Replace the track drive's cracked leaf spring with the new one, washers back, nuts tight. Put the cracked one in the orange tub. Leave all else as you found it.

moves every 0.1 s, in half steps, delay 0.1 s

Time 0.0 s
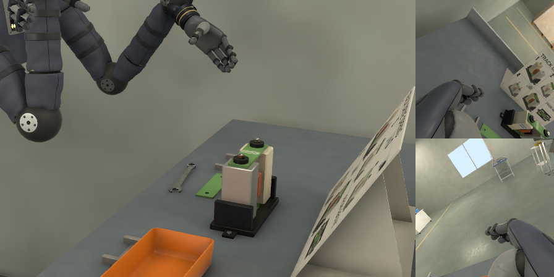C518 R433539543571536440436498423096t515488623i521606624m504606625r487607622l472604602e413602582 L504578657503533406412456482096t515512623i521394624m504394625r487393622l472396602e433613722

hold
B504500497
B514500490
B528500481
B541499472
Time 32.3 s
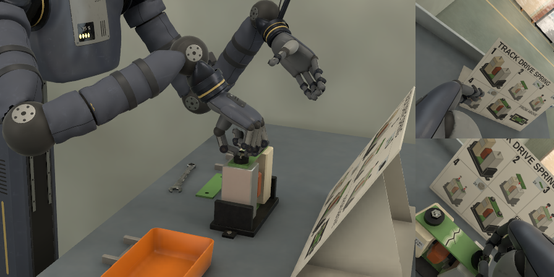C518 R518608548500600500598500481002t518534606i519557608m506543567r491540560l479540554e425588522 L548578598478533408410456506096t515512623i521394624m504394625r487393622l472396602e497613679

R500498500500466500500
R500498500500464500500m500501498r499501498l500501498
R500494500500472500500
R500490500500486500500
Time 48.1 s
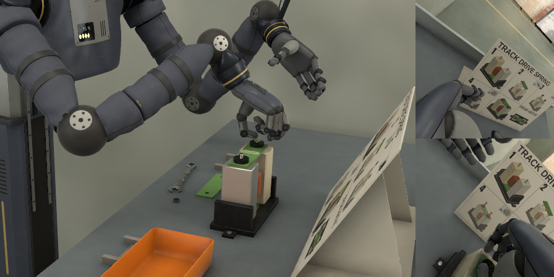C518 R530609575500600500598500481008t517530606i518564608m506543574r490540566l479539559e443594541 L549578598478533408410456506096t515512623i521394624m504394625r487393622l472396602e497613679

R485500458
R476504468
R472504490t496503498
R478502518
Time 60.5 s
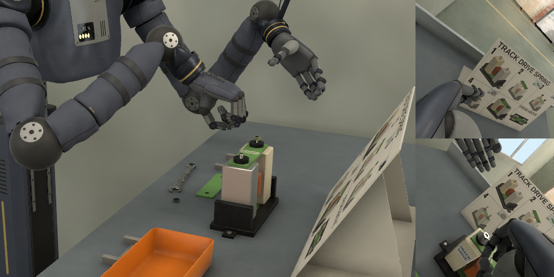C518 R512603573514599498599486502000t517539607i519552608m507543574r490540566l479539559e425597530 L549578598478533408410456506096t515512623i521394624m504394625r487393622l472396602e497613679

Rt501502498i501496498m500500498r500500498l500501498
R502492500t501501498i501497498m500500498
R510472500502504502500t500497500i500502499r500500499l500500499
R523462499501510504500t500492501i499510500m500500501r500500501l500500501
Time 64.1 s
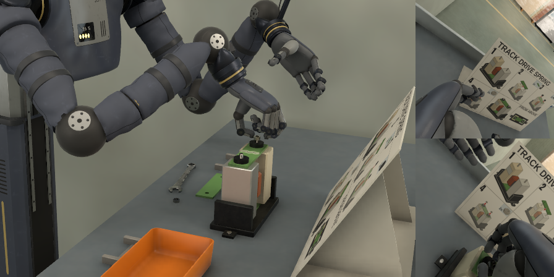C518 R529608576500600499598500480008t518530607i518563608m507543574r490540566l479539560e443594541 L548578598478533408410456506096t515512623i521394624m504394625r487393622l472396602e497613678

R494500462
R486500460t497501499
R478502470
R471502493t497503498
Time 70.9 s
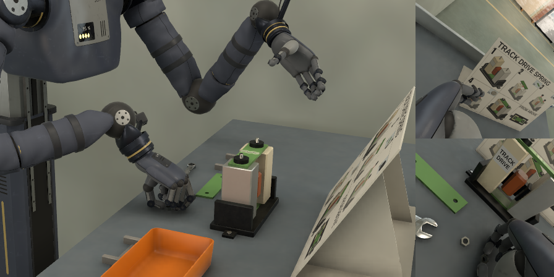C518 R483645565500600500598500481009t518529607i518562608m507545564r490542557l478541552e388606531 L548578598478533408410456506096t515512623i521394624m504394625r487393622l472396602e497613679

Rt499498499i499503500m500500506r500499504
Rt499500499m499500505r500500507l501498506
Rt500503499i500497499m499500503r500500504l501499504
Rt501506499i501495499m500500498r500501499l501500500
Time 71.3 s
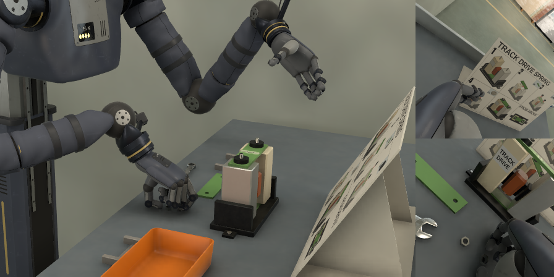C518 R483645565500600500598500481015t517525606i517568607m506544572r490540563l478540557e388606531 L548578598478533408410456506096t515512623i521394624m504394625r487393622l472396602e497613679

Rr500500497
Rt500503499m500500497r500500497l501500497
Rt499498501i499502501m500500503r500500502l500500502
Rm500500504r500500502l500500502
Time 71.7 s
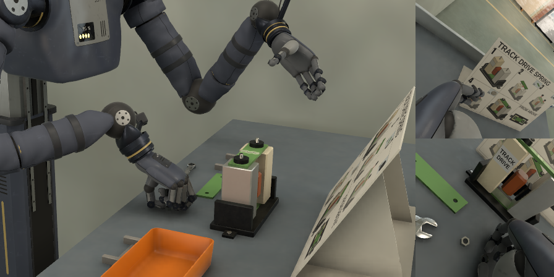C518 R483645565500600500598500481007t518531605i518563606m506543570r490540562l479540557e388606531 L548578597478533408410456506096t515512623i521394624m504394625r487393622l472396602e497613679

Rt500497501m500500502r500500502
Rm500500501r500500502l500499501
hold
R502484502500500498500t499492501i499509501
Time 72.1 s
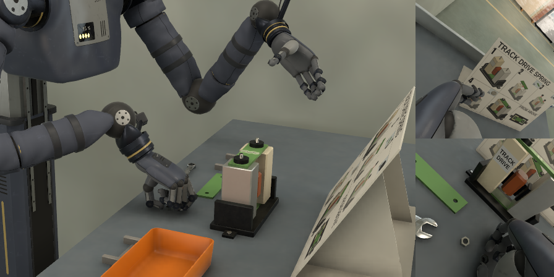C518 R483645565500600500598500481011t517528606i517566607m506543574r490540565l478539559e388606531 L548578598478533408410456506096t515512623i521394624m504394625r487393622l472396602e497613679

R505458503501500496500i499511500
R514436509500500490500i499507500
R526422520500500484500t500498499i500501499
R535416526499500477500i500499500
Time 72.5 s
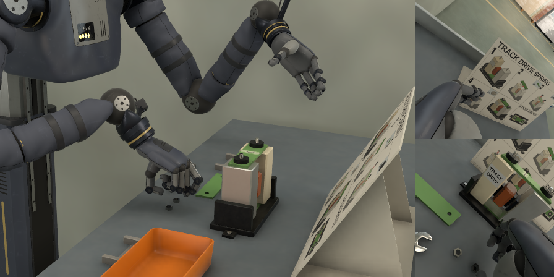C518 R485635566506600500598494481024t516520607i516575608m506543574r490540566l478539559e390605530 L548578597478533408410456506096t515512623i521394624m504394625r487393622l472396602e497613679

R539416527501500478500i500499500
R542416524502500482500e556502504
R547420521505498487500
R555424518510498492500
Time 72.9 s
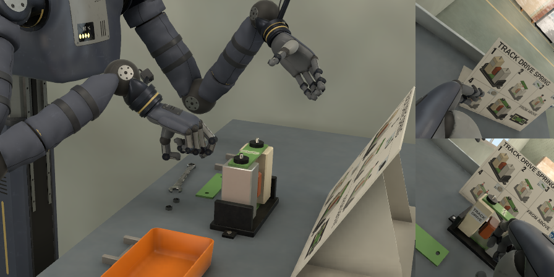C518 R494617572520598501596480481024t517520606i516574608m506543574r490540566l478539559e399607532 L548578598478533408410456506096t515512623i521394624m504394625r487393622l472396602e497613679

R567430513515498499500
R576440507519498506500
R586456501524498511500
R587472495528496514500
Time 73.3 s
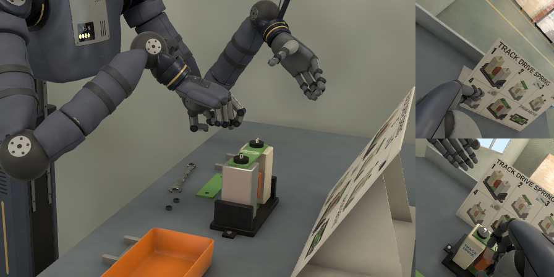C518 R509603575519597513597484480024t517520606i516574608m506543574r490540566l478539559e418604534 L548578598478533408410456506096t515512623i521394624m504394625r487393622l472396602e497613679

R584490490528496514500
R568508489522498513500
R547524492516500510500
R526524493509500504500
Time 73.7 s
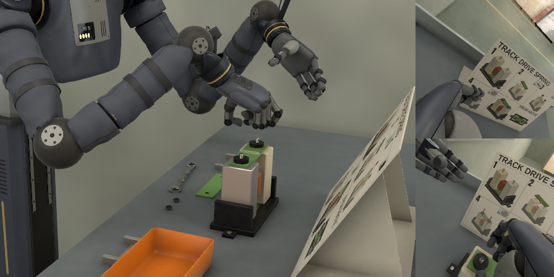C518 R525602574508595531598498481024t517520606i516574608m506543574r490540566l478539559e433599537 L549578597478533408410456506096t515512623i521394624m504394625r487393622l472396602e497613679

R509514496
hold
hold
R498514500
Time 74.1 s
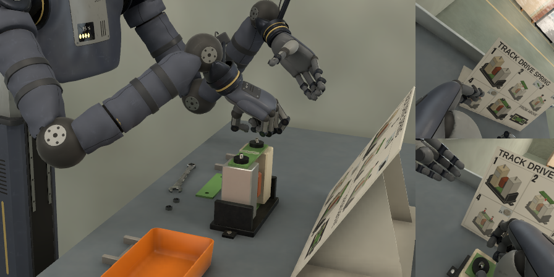C518 R528604573507594533598500481024t517520606i516574608m506543574r490540566l478539559e434599539 L548578597478533408410456506096t515512623i521394624m504394625r487393622l472396602e497613679

R498528500
R498530500
R500524500
R500514500
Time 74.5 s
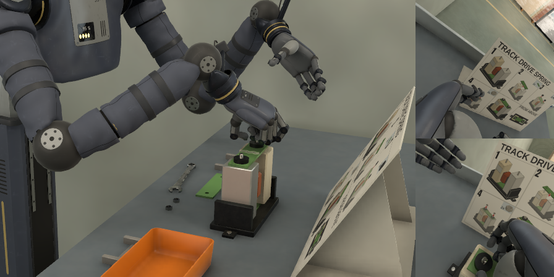C518 R527609573507594533598500481024t517520606i516574608m506543574r490540566l478539559e432601539 L548578597478533408410456506096t515512623i521394624m504394625r487393622l472396602e497613679

R500504500
hold
R500500500502500500500
hold
hold
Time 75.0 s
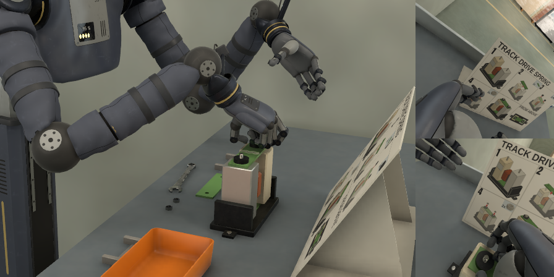C518 R527610573507594534598500481024t517520606i516574608m506543574r490540566l478539559e432602539 L548578598478533408410456506096t515512623i521394624m504394625r487393622l472396602e497613679

Rt500503500i500496500
Rt500504500i500495500
Ri500495500
Rt501503500i501495500
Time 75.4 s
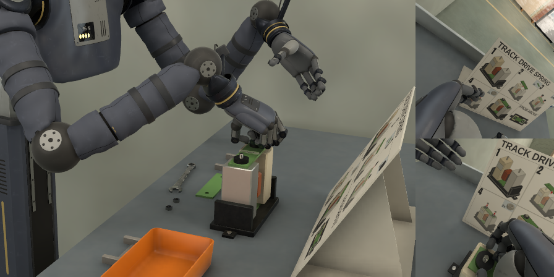C518 R527611573507594534598500481019t517523606i517570608m506543574r490540566l478539559e432602540 L548578598478533408410456506096t515512623i521394624m504394625r487393622l472396602e497613679

Ri501495500
Rt500502500i500495500
Rt500503500i500495500
Rt500499500i500499500
Rt500502499i501497498m500500499r500500499l501500499
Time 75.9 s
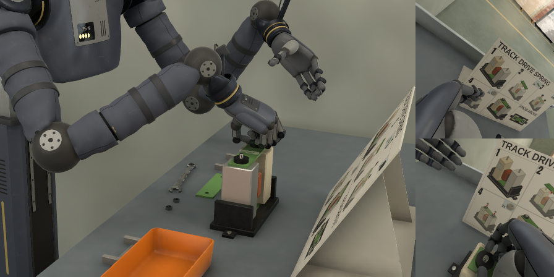C518 R527610573507594534598500481013t517525607i517565608m506543574r490540566l478539559e432602540 L548578598478533408410456506096t515512623i521394624m504394625r487393622l472396602e497613679

Rt500505498i501495497m500500497r500500497l501500497
Rt500506498i501494497m500500497
Rt500507498i501492497m500500497r500500497l501500497
Rm500500497r500500497
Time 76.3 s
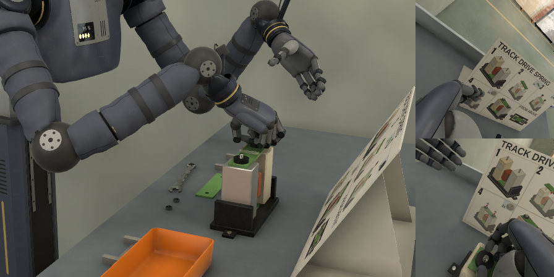C518 R527610573507594534598500481013t518526606i518565608m506543571r490540563l479539557e432602540 L548578598478533408410456506096t515512623i521394624m504394625r487393622l472396602e497613679

Rm500500497l501501498
Rm500500497r500500497l500500498
hold
R500496500m500500497r500501497l500500498
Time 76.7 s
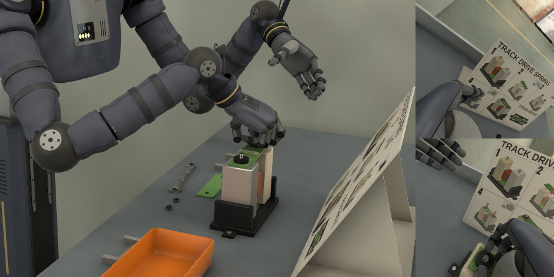C518 R527610573507594534598500481012t518527607i517565608m506543567r490540560l479539554e432602540 L548578598478533408410456506096t515512623i521394624m504394625r487393622l472396602e497613679

R500490500
R500480500
R500474500m500501498r500501498l500501499
R500470500
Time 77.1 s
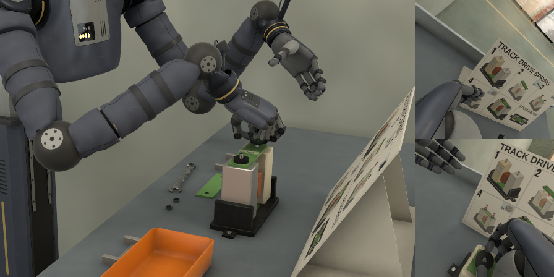C518 R527608573507594534598500481012t518527607i517565608m506543565r490541558l479539552e433601539 L549578597478533408410456506096t515512623i521394624m504394625r487393622l472396602e497613679

R496470501498500500500
R481468504495500497500m500501499r499501499l500501499
R462470506490502492500
R433484506480504487500
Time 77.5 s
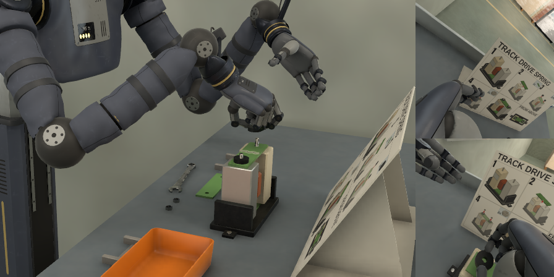C518 R525601574509595531598498480013t518527607i517565608m506545563r490542556l478541551e434599538 L549578598478533408410456506096t515512623i521394624m504394625r487393622l472396602e497613679

R410502507473504484500
R403528501473504484500
R407550494478502487500
R416566483487502493500e380516479
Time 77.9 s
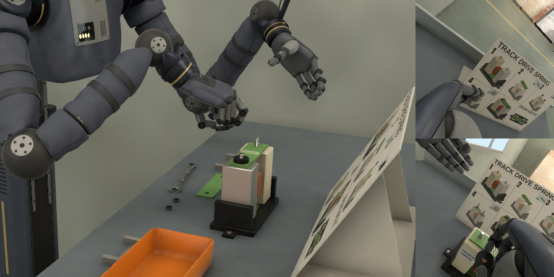C518 R507604573521597513596482479013t518527607i517565608m506545563r490542556l478541551e420604534 L548578598478533408410456506096t515512623i521394624m504394625r487393622l472396602e497613679

R424574475
R434578465505498505500t499504497i501494497r500501500l500501500
R440580458514496511500t499502498i501495498m500500501l500500501
R445582451523496515500m500499502r500500501
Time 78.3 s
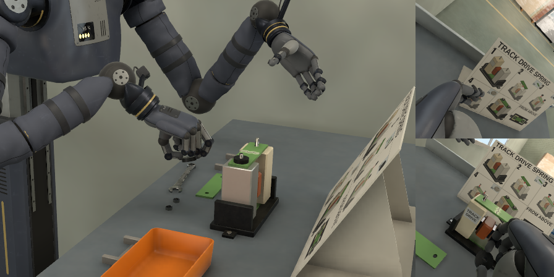C518 R491620567520597512596482480013t518527607i517565608m506545563r490543556l478542551e394605530 L548578598478533408410456506096t515512623i521394624m504394625r487393622l472396602e497613679

R448580448527496516500r500499502l501499502
R457576454525498516500m500500502
R469570462520498513500t499503498m500500501
R484558480513498507500i501494497
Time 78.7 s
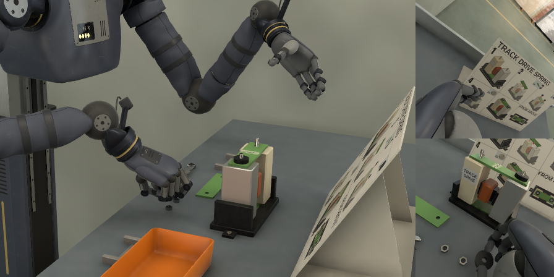C518 R481637558509595530598497480013t518527607i518565608m506545565r490542558l478541553e376596524 L548578597478533408410456506096t515512623i521394624m504394625r487393622l472396602e497613679

R493544494m500500499
R498524500r500501499l500501499
Rt499502498i501495498
Ri501494498
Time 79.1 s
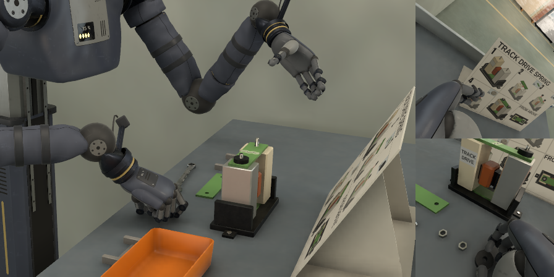C518 R479644556507594534598500481013t518527606i518565608m506545564r490542557l478541552e374595524 L548578598478533408410456506096t515512623i521394624m504394625r487393622l472396602e497613679

Rt499503498
R500500500t499504498i501493497m500500499
Rr500500499
Rl500500499
hold
Rt499503498
Rt500501499i501497499
Rt500499500i500501500l500500501
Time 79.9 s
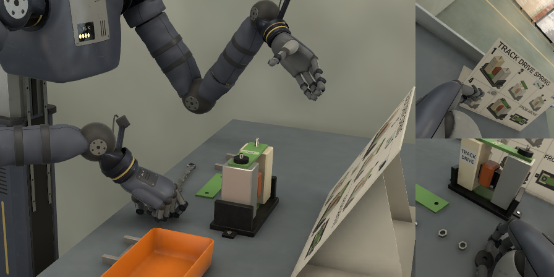C518 R479644556507594534598500481013t518527606i518565608m506544563r490543556l478542551e374595524 L548578598478533408410456506096t515512623i521394624m504394625r487393622l472396602e497613679

Rt500498500i500502500
Rt499496501i499504500
Rt499495500i499504500
R500500500t499495500i499506500m500499504r500500503l501499502
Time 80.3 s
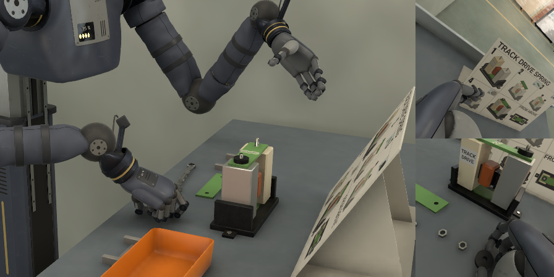C518 R479644556507594534598500481017t517524607i517569608m506544563r490543556l477542552e374595524 L548578597478533408410456506096t515512623i521394624m504394625r487393622l472396602e497613679

Rm500499507r500499504
Rt500499500m500499507r500497504l501498505
Ri500501499m500500506r500498505l500499503
Rr500500504l500500503
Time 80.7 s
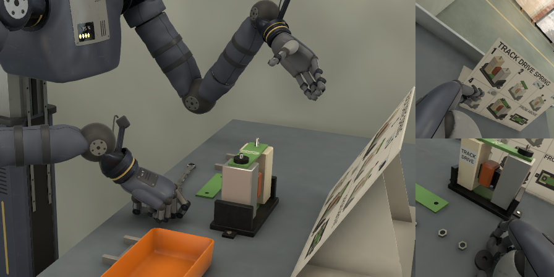C518 R479644556507594534598500481023t517520607i516574608m506543571r490540561l478540556e374595524 L548578597478533408410456506096t515512623i521394624m504394625r487393622l472396602e497613679

Rm500500502r500501503
Rm500500501r500500502l501500502
Rr500500502
hold
R500498500r500500501l500499501
R502478502498500498500
